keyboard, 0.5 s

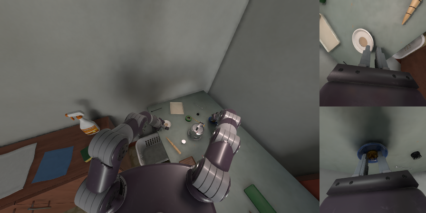R 514 848 573, 10 91 39, -97 0 25, 30. L 21 832 492, 30 90 32, -61 44 -66, 18. Base. Camera 876, 0 75 66, 100 0 0

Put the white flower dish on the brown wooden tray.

R> x30 L> d8 f20 w7
